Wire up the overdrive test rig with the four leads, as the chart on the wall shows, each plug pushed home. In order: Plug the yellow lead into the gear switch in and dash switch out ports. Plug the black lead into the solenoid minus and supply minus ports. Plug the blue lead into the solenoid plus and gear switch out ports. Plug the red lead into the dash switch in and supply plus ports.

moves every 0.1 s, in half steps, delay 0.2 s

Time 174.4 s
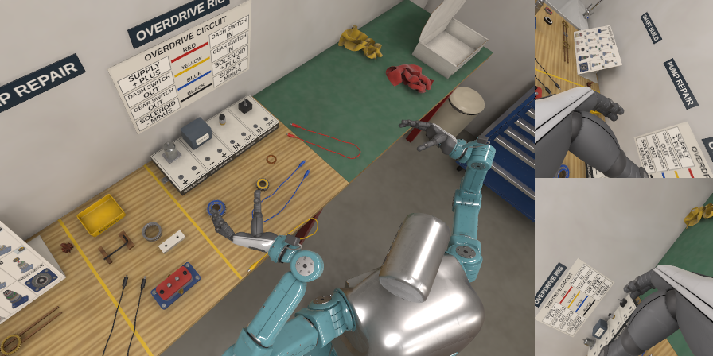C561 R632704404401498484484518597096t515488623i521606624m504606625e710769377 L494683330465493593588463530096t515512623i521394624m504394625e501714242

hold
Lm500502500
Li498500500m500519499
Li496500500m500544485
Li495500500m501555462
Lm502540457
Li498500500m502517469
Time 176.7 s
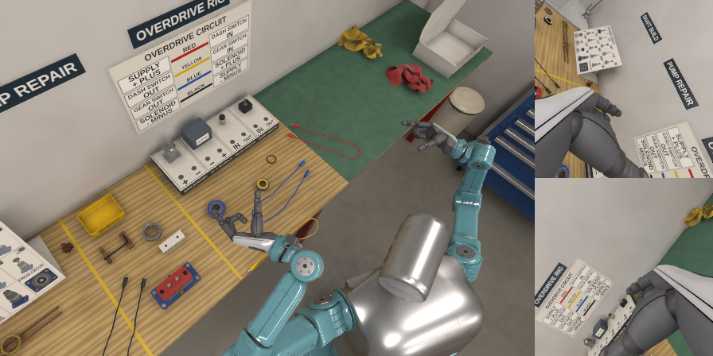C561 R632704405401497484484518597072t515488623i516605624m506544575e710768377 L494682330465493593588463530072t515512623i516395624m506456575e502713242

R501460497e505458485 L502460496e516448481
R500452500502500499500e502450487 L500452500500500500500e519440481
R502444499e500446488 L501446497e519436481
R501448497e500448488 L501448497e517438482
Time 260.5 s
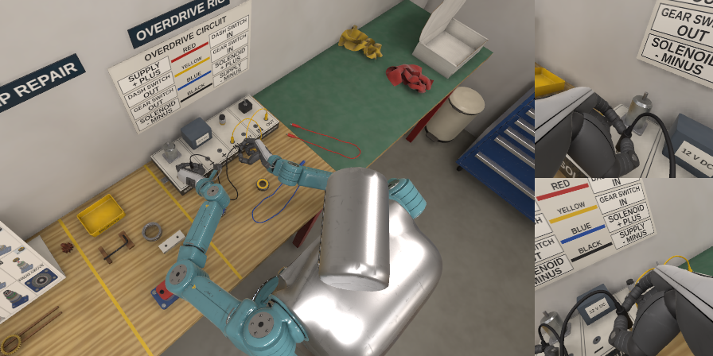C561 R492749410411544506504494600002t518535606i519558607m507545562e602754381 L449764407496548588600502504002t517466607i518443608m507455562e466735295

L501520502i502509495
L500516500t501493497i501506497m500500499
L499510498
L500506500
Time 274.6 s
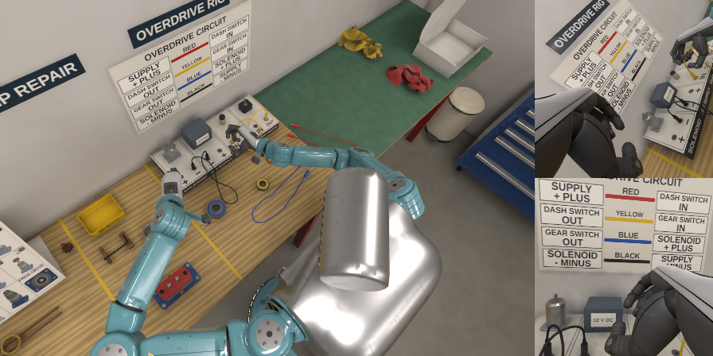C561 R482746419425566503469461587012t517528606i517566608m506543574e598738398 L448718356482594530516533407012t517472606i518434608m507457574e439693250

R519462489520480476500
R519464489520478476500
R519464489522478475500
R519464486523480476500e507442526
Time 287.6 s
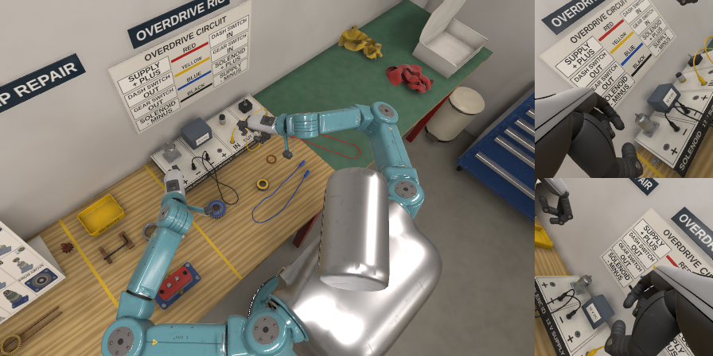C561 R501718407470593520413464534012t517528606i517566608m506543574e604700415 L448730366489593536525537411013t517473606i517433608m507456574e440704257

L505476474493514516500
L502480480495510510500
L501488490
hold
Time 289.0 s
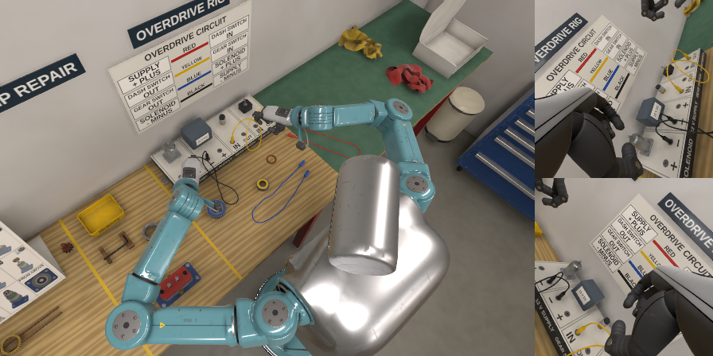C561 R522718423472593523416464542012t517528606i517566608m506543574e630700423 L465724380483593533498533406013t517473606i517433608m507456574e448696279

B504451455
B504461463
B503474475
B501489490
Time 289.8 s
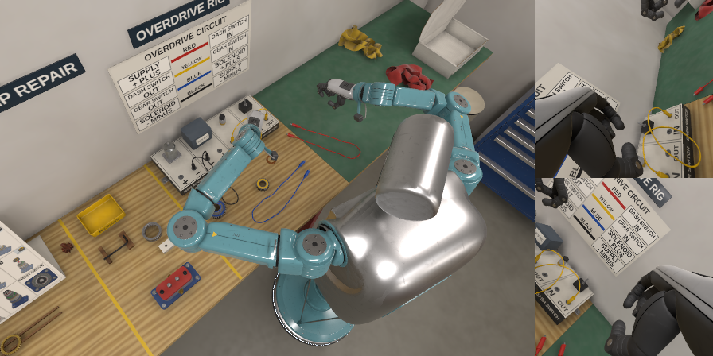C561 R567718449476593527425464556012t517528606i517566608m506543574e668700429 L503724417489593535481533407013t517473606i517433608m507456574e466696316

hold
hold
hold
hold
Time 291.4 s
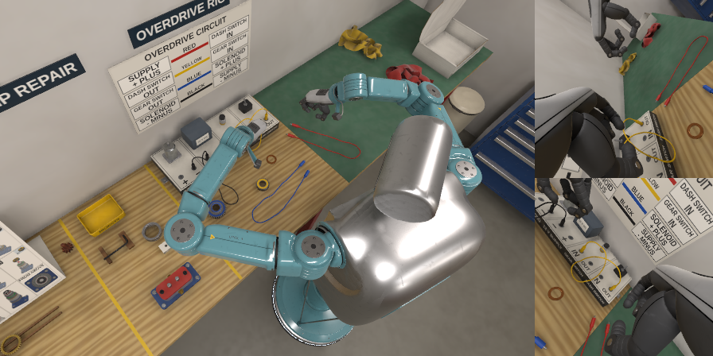C561 R554723432510599501419508559012t517528606i517566608m506543574e636693432 L506729411494596528440519423013t517473606i517433608m507456574e465695314

R476544442511494484500e445498487 L514518480498538508500
R487556445516494488500 L516520476498536508500
R501572448522494489500 L518520475499536510500
R512584455526496489500 L518522475501538509500
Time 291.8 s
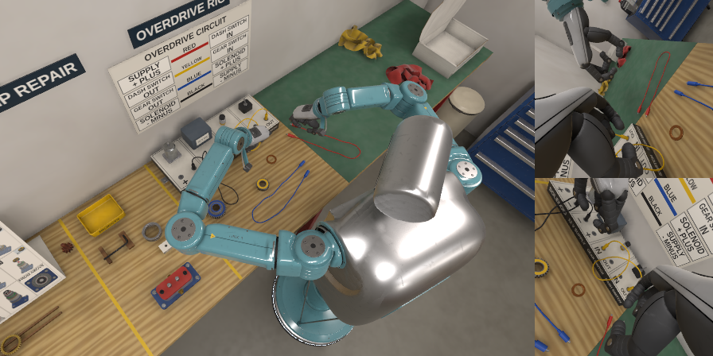C561 R549730420523597506419516556012t517528606i517566608m506543574e624693429 L509733407496596528420514441013t517473606i517433608m507456574e465696315

R522592463530496491500 L517524473501536509500e500504500
R528598473531496493500 L518522472502534511500
R535602481532498495500e484542486 L518520472502534511500
R537602487532498495500e483544484 L519520474502532511500
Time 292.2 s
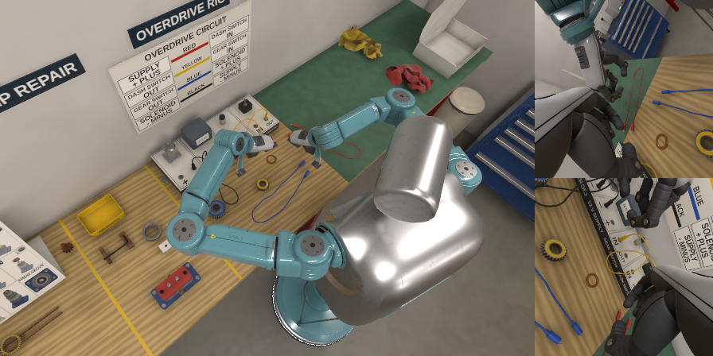C561 R551746412529593522418512556012t517528606i517566608m506543574e619698427 L512737402497596529408509462013t517473606i517433608m507456574e465698315

R530592491528498497500e485544483 L514520477504530510500
R523580495521500496500e488542484 L514518480504528510500
R513556499511500498500 L509512485501520506500
R507534500 L506508491500512504500
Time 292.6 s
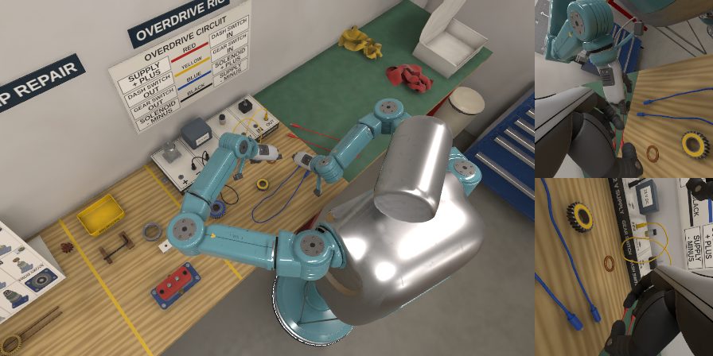C561 R558766410532584543418502557012t517528606i517566608m506543574e616708424 L515741397497595532401502484013t517473606i517433608m507456574e466699316

R503514501 L502504496499506503500
R500504500500500500500
R500500500
hold
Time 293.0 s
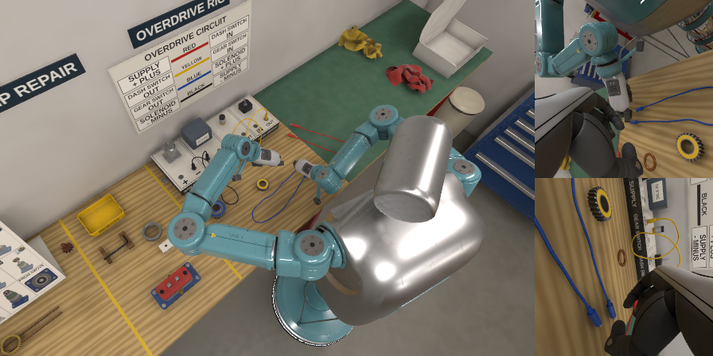C561 R560774410533582547418500557012t517528606i517566608m506543574e615712422 L517743395497594533400498495013t517473606i517433608m507456574e466699316

hold
R502506503
R505516504500498500500
R508530505500492500500
R508540505500490500500
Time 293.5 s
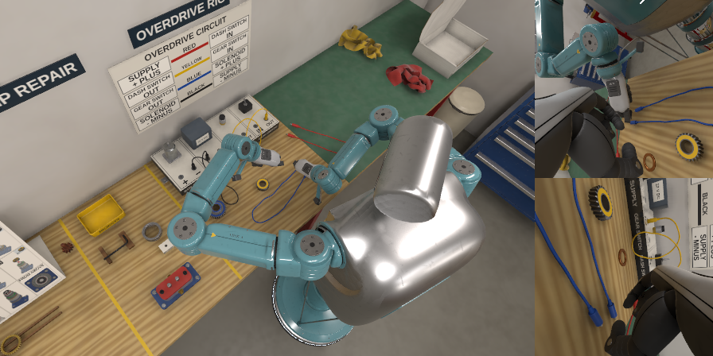C561 R561776411532582547417500556012t517528606i517566608m506543574e616713423 L517743395497594533400498495013t517473606i517433608m507456574e466699316

R506542506500492500500
R504540502
R501530502500498500500
R500522500e498504497
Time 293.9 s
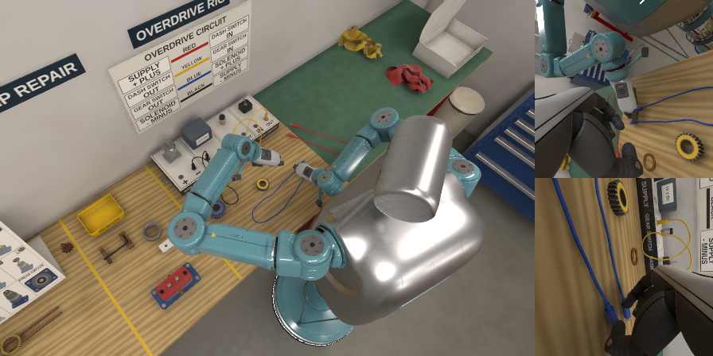C561 R562784412530582549414500552012t517528606i517566608m506543574e618717422 L517743395497594533400498495013t517473606i517433608m507456574e466699316

R500514500
R500508500
Ri500501500
hold
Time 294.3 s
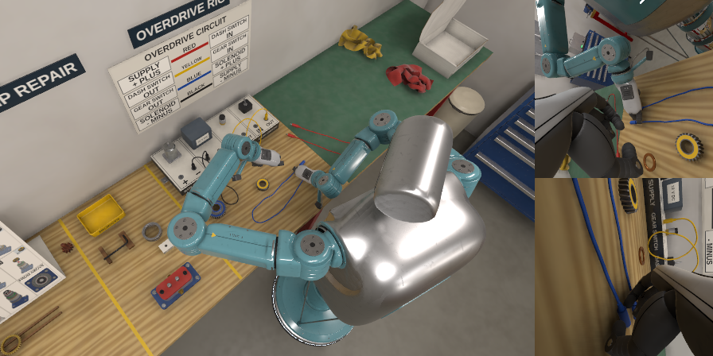C561 R562787412529582550414500551012t517528606i517566607m506543574e618717422 L517743395497594533400498495013t517473606i517433608m507456574e466699316

Rt501499501i500501501
hold
hold
Rt501505500i500496501
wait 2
Ri500495500
hold
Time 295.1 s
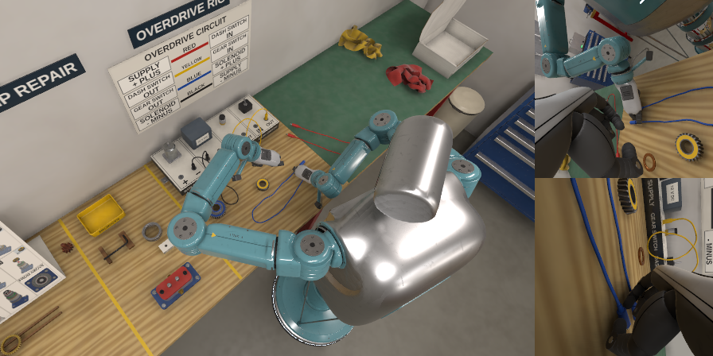C561 R561787412529582549414499551007t517532606i518564608m507543574e618717422 L517743395497594533400498495013t517473606i517433608m507456574e466699316

Rt500501500i500495500
Rt500502501i500496501
Ri500496501
Rt500503500i500495500
Rt500500499i500499499
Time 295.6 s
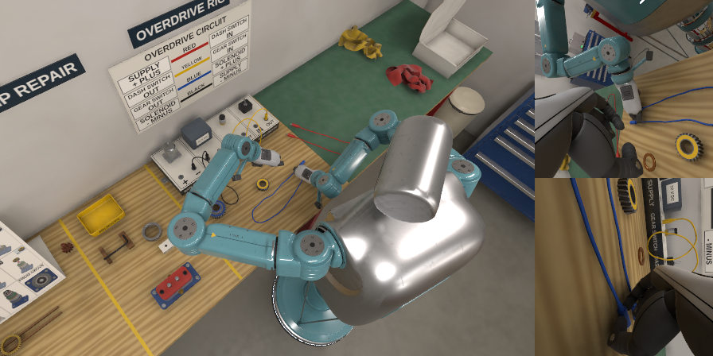C561 R561787412529582549414499551003t517534606i518560607m507543574e618717422 L517743395497594533400498495013t517473606i517433608m507456574e466699316

Rt501503497i501496497m500500498
Rt502507496i502492496m500500497
R503504498t502508496m500500497 L501500502500502500500
R503498498i501491497m500500497 L504502502502504499500
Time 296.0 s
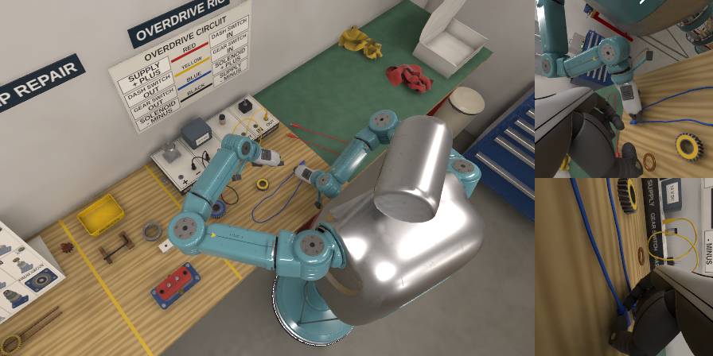C561 R561787412529582549414499551002t517535605i518559606m507543573e618717422 L517743395497594533400498495013t517473606i517433608m507456574e466699316

R501486502t501509496m500500497 L507510507501508497500
R501466509i501491496m500500497 L512520516501514494500
R497442518497496499500t500506497i501494497m500500497 L516540526502522492500
R494418532491490501500t500504498i501496498m500500497e529436532 L516566537503528489500
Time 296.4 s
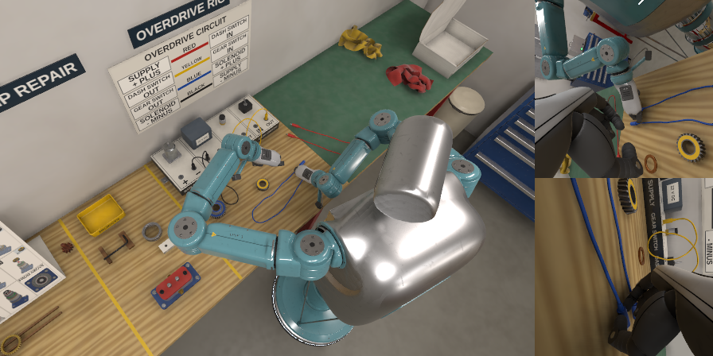C561 R562785412529582549414500551001t518535606i518558607m507543569e618716423 L518744396499594534400500499013t517473606i517433608m507456574e467701319

R491406539484484500500m500500497e547418539 L518584548503530489500
R489402540479478501500m500500497 L521590553504530488500
R487410532477472500500t500505497i501495497m500501498 L523582549505528490500
R486426520475470501500t500507497i501494497m500501498 L526566543507522493500
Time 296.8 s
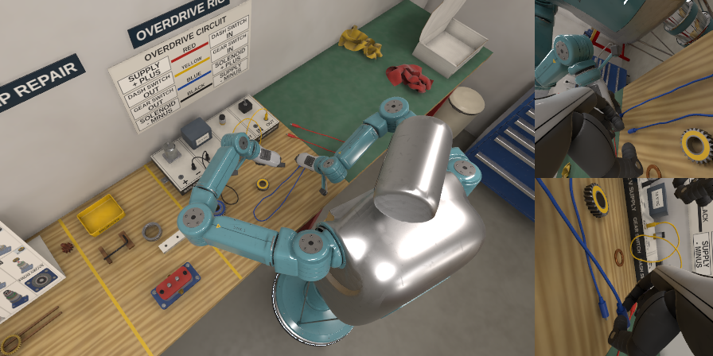C561 R560768418525586545410504543002t518534606i519558608m507544565e627701430 L522758404514593534402507519013t517473606i517433608m507456574e473711331

R489440509473470502500i501493496m500501499 L527550537507518496500
R489452502473472505500t501509496i501492496 L529538532508516498500
R490460495473472510500t501505498i501495498 L532526530508516498500
R490466487476470510500t501506497i501494497 L535518526508514498500e528506534
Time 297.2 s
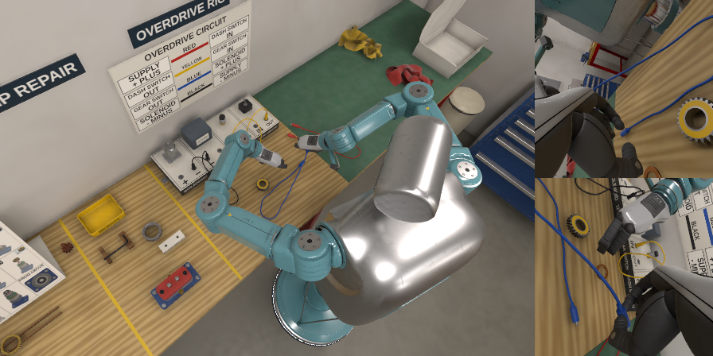C561 R557753421516593533403509522002t518534606i518558607m507545563e639691433 L528772413525591535407512535013t517473606i517433608m507456574e482719341

R491470482477468512500t500504498i501496498e533488501 L537512522508512498500
R490474476478468514500e531492500 L539506521509512499500
R492480467482470516500 L544500518510514501500
R492486460485470518500 L550494516510514501500
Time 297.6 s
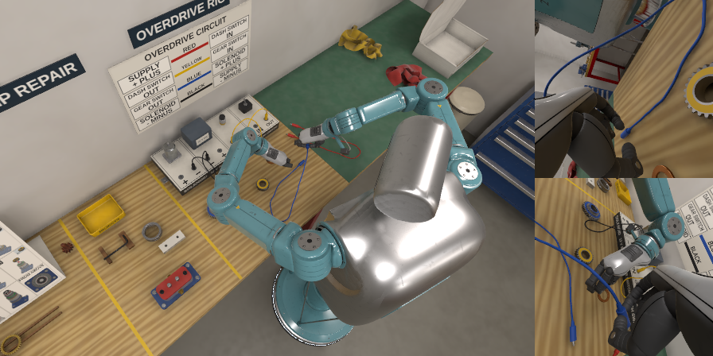C561 R555747418504598520400504502002t518534606i518558608m507545563e645689433 L535775418530588537411512544013t517473606i517433608m507456574e487720347

R491488451490468522500 L553488514510514501500
R491488442493468523500 L557482512513514502500
R491490435496468524500 L556484508515516502500
R490488434499472522500 L551492504515518502500
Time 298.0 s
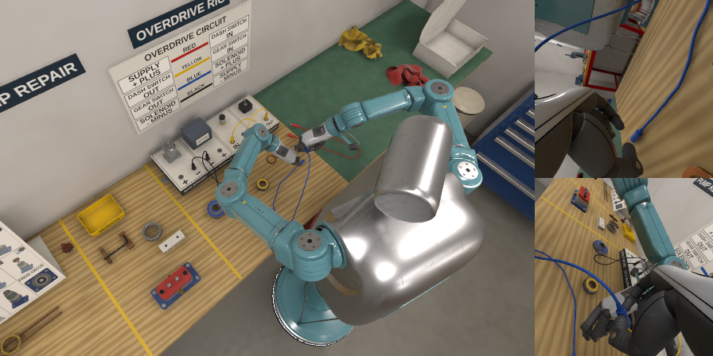C561 R552743410488599508403490480002t518534606i519558608m507545563e650691433 L545774421533586539416508554013t517473606i517433608m507456574e492721352

R490486445502478518500 L538504500511514503500
R492486465500484512500 L521516499
R494490483500490507500 L509516499
hold
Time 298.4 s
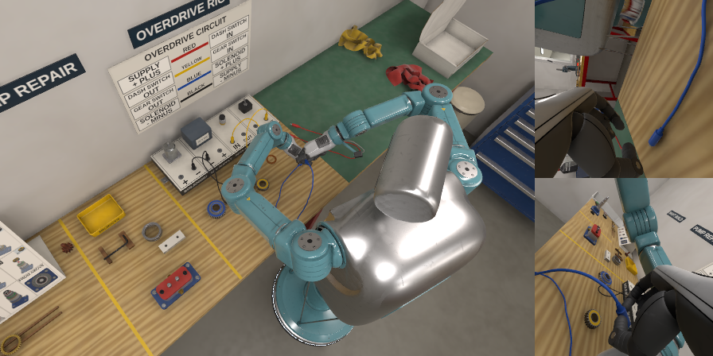C561 R549740396471596503412474460002t518534606i519558608m507545563e651695433 L556772423536582544423500564013t517473606i517433608m507456574e496722355

hold
hold
hold
L501508502500502500500
L500518504500506500500
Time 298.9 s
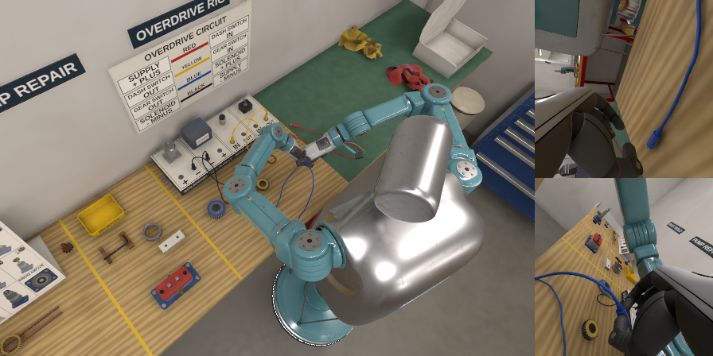C561 R549739395468595502414472457002t518534606i519558608m507545563e650695433 L557774423537582544423500564013t517473606i517433608m507456574e497722355

L502530508500510500500
L504540510500512500500
L501542506500510500500
L501540502
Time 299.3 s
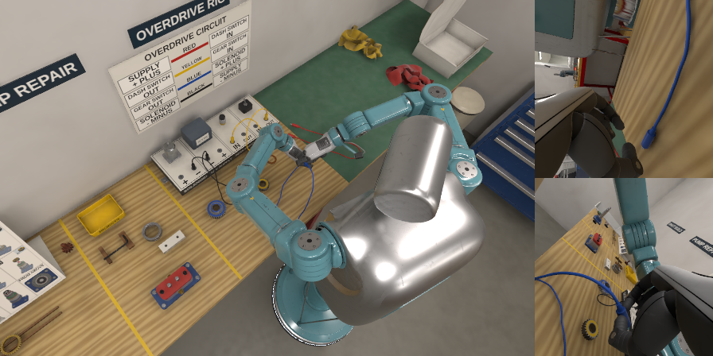C561 R549739395469595502414473457002t518534606i519558608m507545563e650695433 L557779424539582542426500568013t517473606i517433608m507456574e502724358

L500530500501502502500e513506506
L501520502e508502505
L499512503e504500502
L500508500
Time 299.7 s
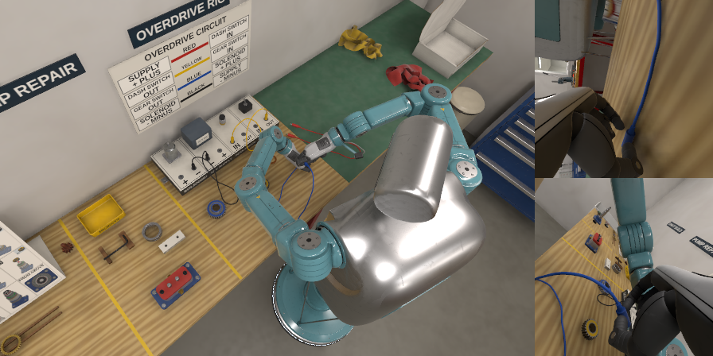C561 R549739395469595502414473457002t518534606i519558608m507545563e650695433 L558786424540582541429500570013t517473606i517433608m507456574e506726359

hold
hold
Lt500497500i500502500
L497506499500500500500t501495500i501504500
hold
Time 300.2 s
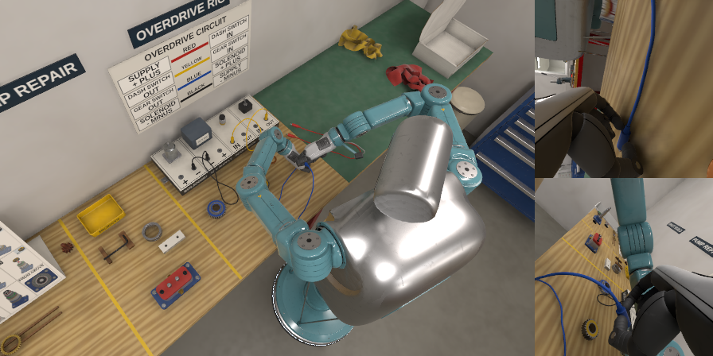C561 R549739395469595502414473457002t518534606i519558608m507545563e650695433 L558787424540582541429500570013t517473606i517434607m507456574e506726359

Li501504500
Li500504501
Lt500498500i500504501
Li500504501
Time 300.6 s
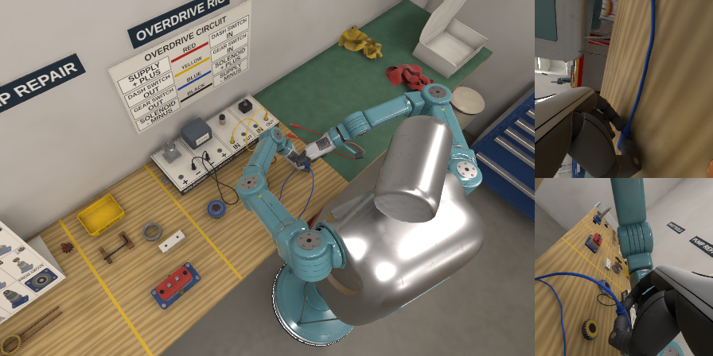C561 R549739395469595502414473457002t518534606i519558608m507545563e650695433 L558787424541582541429500570006t517468606i518437607m507456574e506726359

L498506501t500497501i500504501
Lt500497500i500504500
Lt500502500i500500501
Lt501498498i501503498m499500499
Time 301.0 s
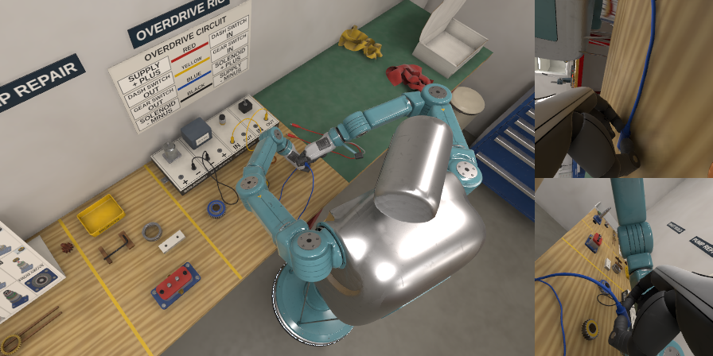C561 R549739395469595502414473457002t518534606i519558608m507545563e650695433 L558787424541582541429500570003t517466606i518440607m507456574e506726359

Lt501494497i501506497m500500497
Lt502491496i502509496
R498496501 L497500499t501492496m500500497
R499494503499500498500 L494494499t501491496m500500497
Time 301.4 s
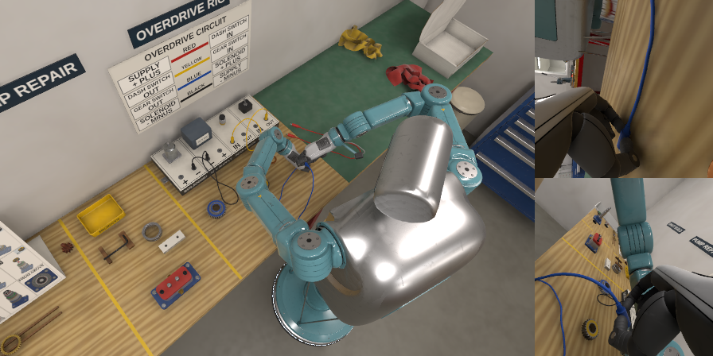C561 R549739395469595502414473457002t518534606i519558608m507545563e650695433 L558787424541582541429500570002t517465605i518441607m506456572e506726359

R498492504498502497500 L485480495i501509496m500500497
R497488502497506495500 L472464489500498500500t501492496i501508496m500500497
R493486500499506494500 L449452478494490499500t501495498i500505498m500500497
R491488501499506494500 L426444468490482499500t500496498i500504498m500500497
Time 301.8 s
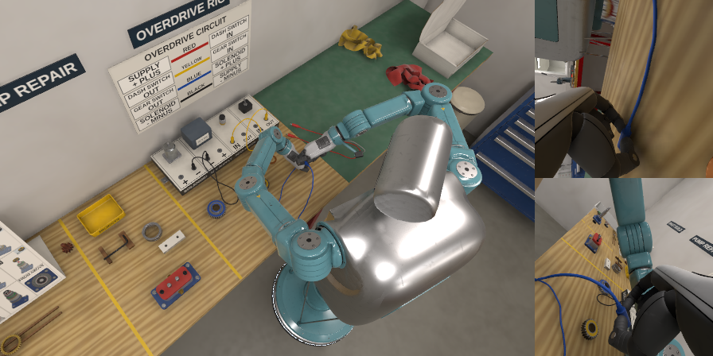C561 R548738395470595502413473458002t518534606i519558608m507545563e650694433 L556784424540582541429500570001t518465606i519442607m507456568e502725358

R488490500497508495500 L413442462486476499500m500500497e420470446
R490492499497508495500 L412444460486474499500t501494497i501505497e424466441
R490494499497506495500 L415448456484472500500t501493496i501506497m500499498e431468434
R490494499497504495500 L415448453484468500500t501492496i501507497e438468433
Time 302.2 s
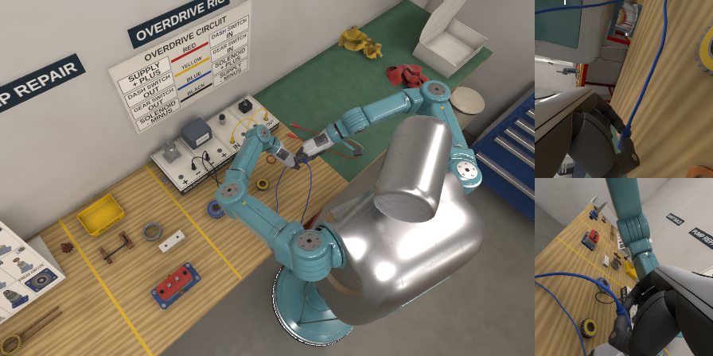C561 R547736395474596501410476463002t518534606i519558608m507545563e647692433 L542774418535584540421504561002t518466606i518442608m507456565e490721350

R492492498498504497500 L417450452482466502500t501491495i502508496e444466431
R493492500501506497500 L421448455482466502500t501490495i502509495e451464432
R494492501501506497500 L428450455482466502500
R496492500499504498500e496486500 L433452456483464503500i501510495
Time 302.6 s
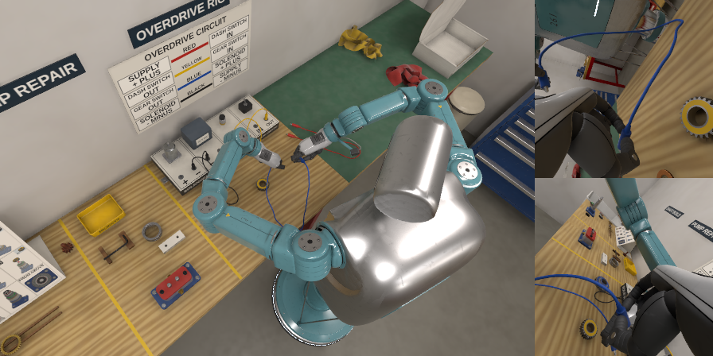C561 R545734395477597501408479467002t518534606i519558608m507545563e644690433 L522762407524590537408509538002t518466606i519442608m507455563e474712332

R496490500499504498500 L439452458483464503500
R497488502499504498500 L443452460486464504500
R498488504499504498500 L447454460486464504500
R498488504 L450454460487462506500
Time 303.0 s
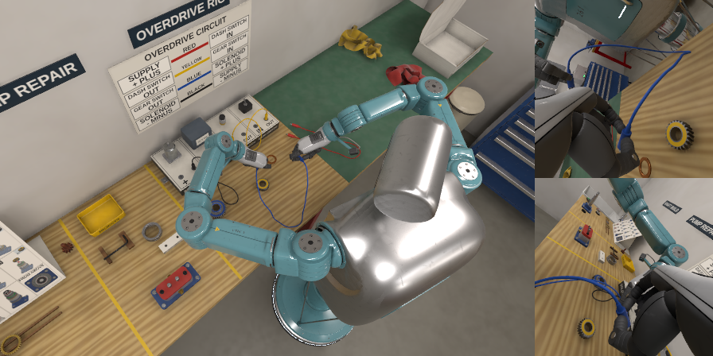C561 R544732395479598501407480470002t518534606i519558608m507545563e642688433 L508752398513594531401510512002t518466607i518442608m507455563e467705318

R498484504502504499500 L453452458490462506500
R499482506502504499500 L456450459490462506500
R501480506500504500500 L459448457491462505500
R502478508500504500500 L462446457494462506500
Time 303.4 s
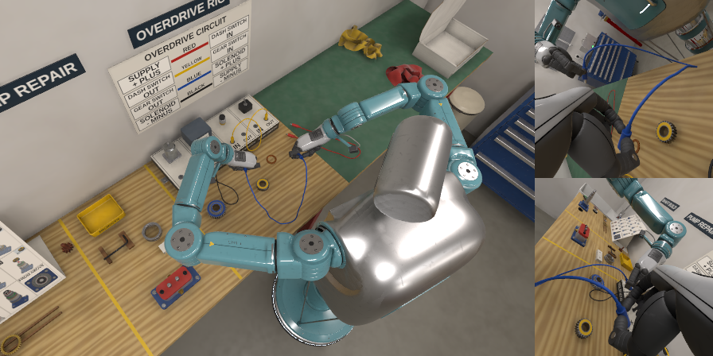C561 R544730396480598501406481472002t518534606i519558608m507545563e642686433 L498743390503597526401506487002t518466607i518442608m507455563e465700308

R502474511501504502500 L466444455496462505500
R503470512503504501500 L467440454499460506500
R504464514504506502500 L470436451500460504500
R508456516503506505500 L473430448502462503500
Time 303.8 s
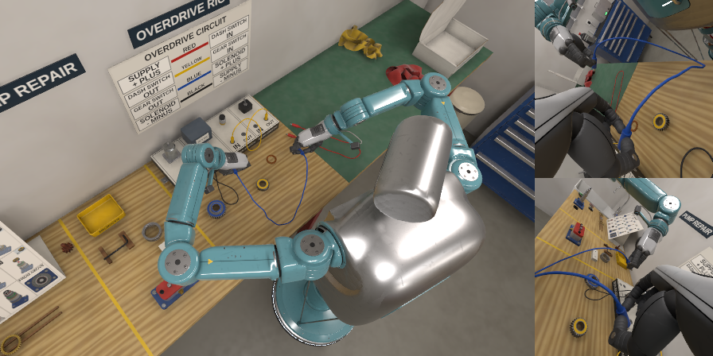C561 R544724398479598503405480475002t518534606i519558608m507545563e643683433 L488730380491598520410501456002t518466607i518442608m507455563e465692290

R510446520504506507500 L474422443504462502500
R512442523507506507500 L473416441504464502500
R509442523508506509500 L470420443503468501500
R507450519506506510500e523476495 L467432450504476500500
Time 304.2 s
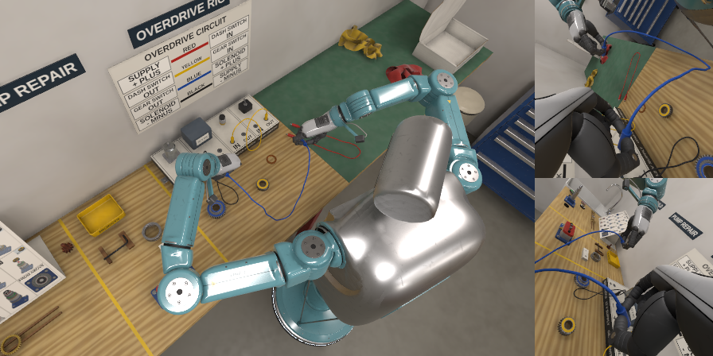C561 R545714402476597507405478479002t518534606i519558608m507545563e647678432 L482715368483597519426500433002t518466607i518442608m507455563e468688276

R504464514504504507500 L470452462503484501500
R502480508503502505500 L478470476502490499500t500492496i501507496
L487488489t500495498i501504498
hold
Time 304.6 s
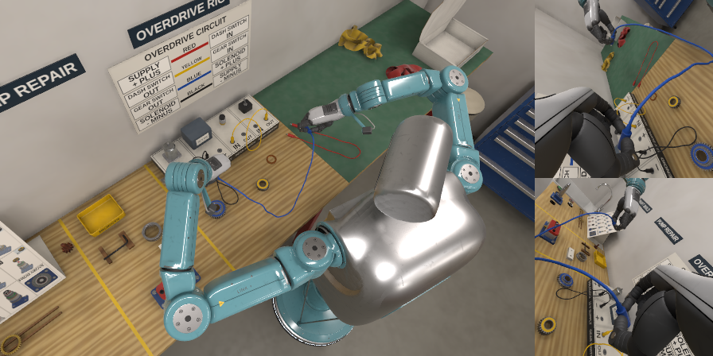C561 R547705405470595512406473481002t518534606i519558608m507545563e651675431 L476702359480596518438502422002t518466607i518442608m507455563e471686269

hold
R500500500
hold
B500500503
